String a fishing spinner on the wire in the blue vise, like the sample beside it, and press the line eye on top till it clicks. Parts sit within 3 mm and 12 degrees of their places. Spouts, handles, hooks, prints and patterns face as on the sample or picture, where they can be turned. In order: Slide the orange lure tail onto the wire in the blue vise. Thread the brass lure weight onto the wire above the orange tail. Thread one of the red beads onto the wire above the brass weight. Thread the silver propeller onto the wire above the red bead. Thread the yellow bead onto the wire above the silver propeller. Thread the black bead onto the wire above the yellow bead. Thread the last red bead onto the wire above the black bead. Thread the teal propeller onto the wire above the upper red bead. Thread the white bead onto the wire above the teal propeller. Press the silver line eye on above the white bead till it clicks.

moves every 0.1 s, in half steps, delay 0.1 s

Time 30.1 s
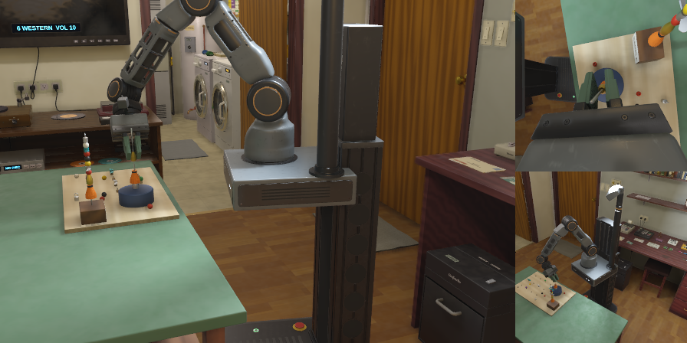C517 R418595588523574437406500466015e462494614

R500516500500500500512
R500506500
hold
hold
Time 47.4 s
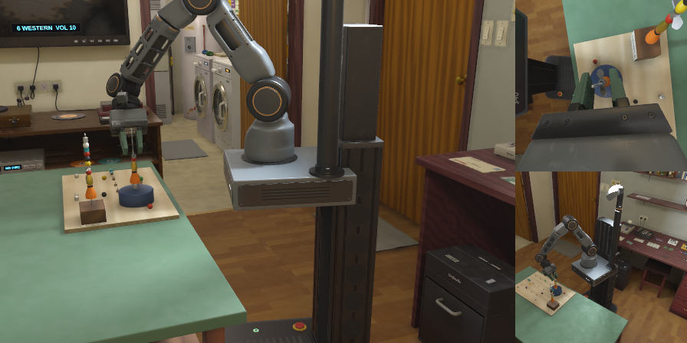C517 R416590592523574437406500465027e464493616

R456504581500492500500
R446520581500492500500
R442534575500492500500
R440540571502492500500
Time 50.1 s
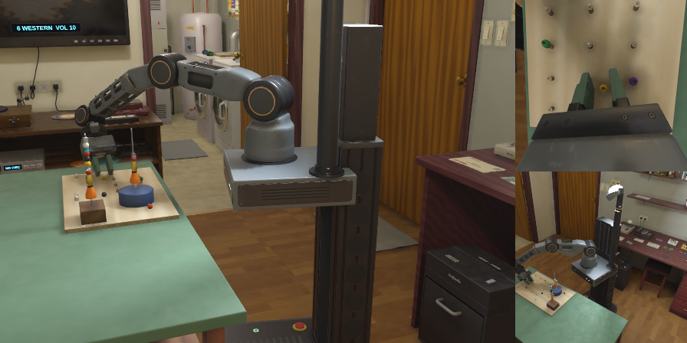C517 R383621637534574442414500450027e435543639

R500512500
hold
hold
R500500500500500500483
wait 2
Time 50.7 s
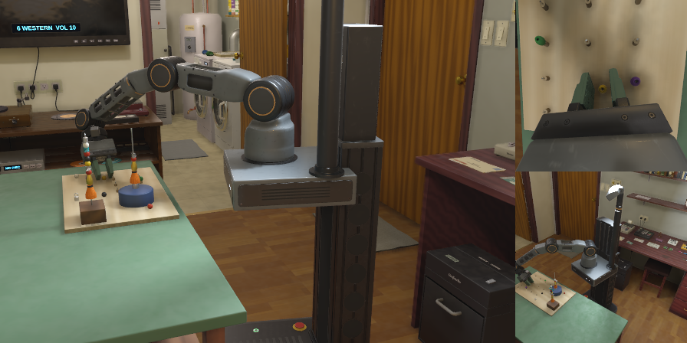C517 R382623637533574442413500450027e435545639

hold
hold
hold
hold
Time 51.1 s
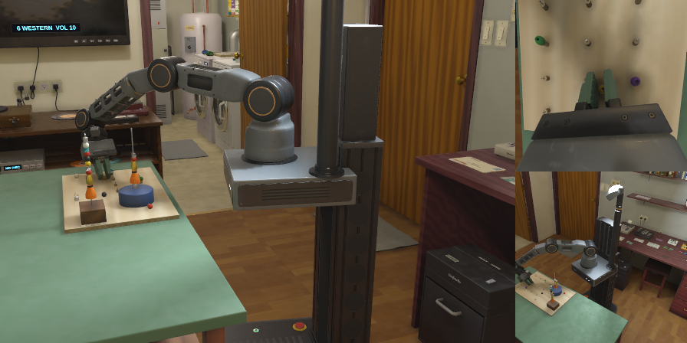C517 R382623637533574442413500450013e435545639

hold
R500494500
R500486500
R500468500500502500500
R502452498
R512436482500504500500
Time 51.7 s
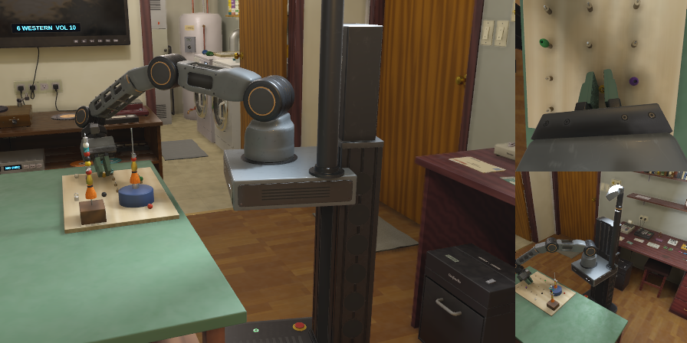C517 R382620637533574442413500450013e436543639

R527428463500506500500
R537426447500506500500
R541430441498506500500
R543432437498506500500
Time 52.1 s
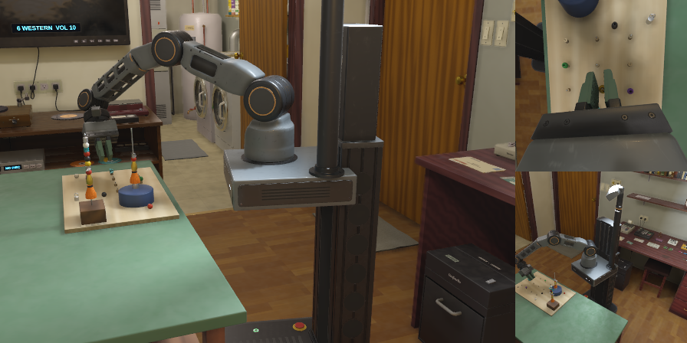C517 R388605630531575441411500454013e441524635

R545432437500506498500
R545432437500506498500
R543432437500506500500
R543432437500504500500
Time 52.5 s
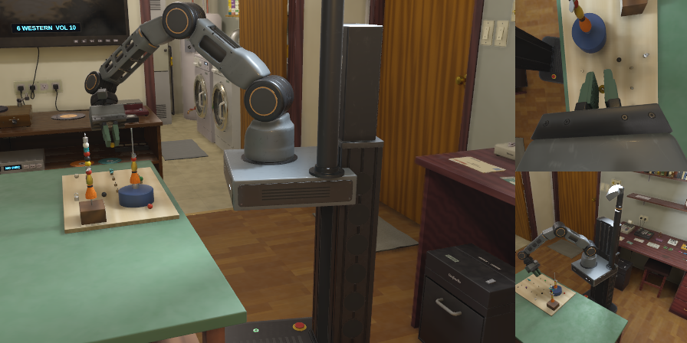C517 R397591617528575439409500458013e451506627

R543432437498504500500
R543434439498506498500
R543438439498506498500
R541450441500504500500
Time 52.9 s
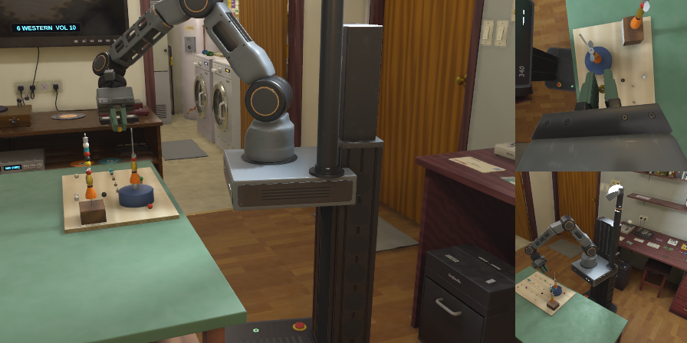C517 R407576604525574438408500462013e464493619

R539466443500504500500
R533488451
R527504463498504500500
R515508476
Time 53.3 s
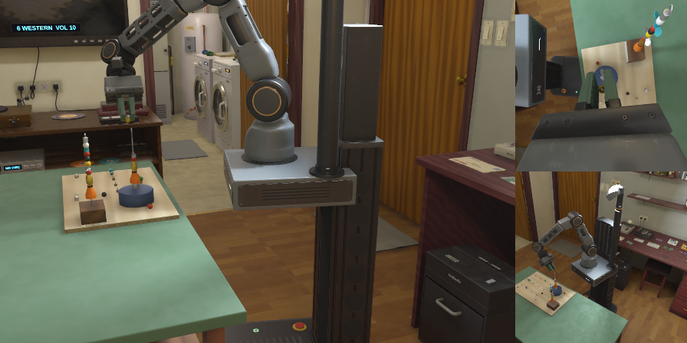C517 R416569592523575438406500465013e475486614

R508504488
R502502496
hold
hold
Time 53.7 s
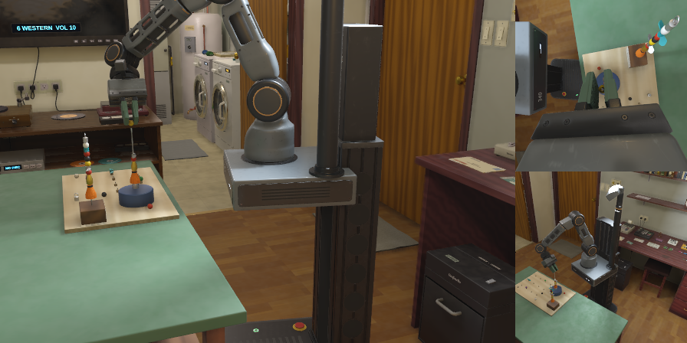C517 R418570588523574437406500466013e477486613

hold
R500502500
R500504500
R500510500
R500516500
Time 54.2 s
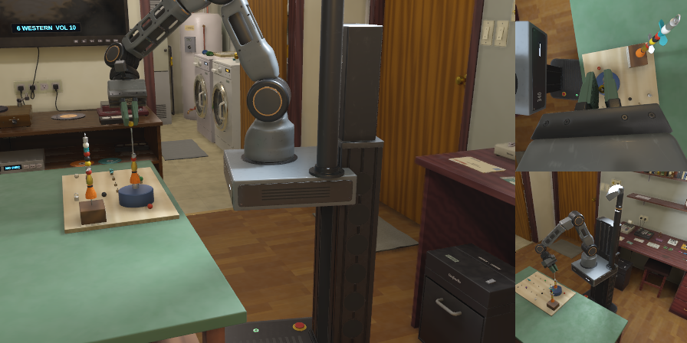C517 R418571588523574437406500466013e476486613

R500526500
R500538500
R500548500
R500554500
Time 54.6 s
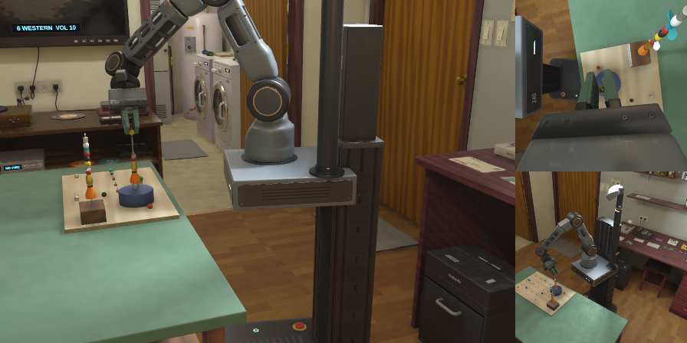C517 R418577588523574437406500466013e473487613

R500552500
R500544500
R500528500
R500514500502500500514
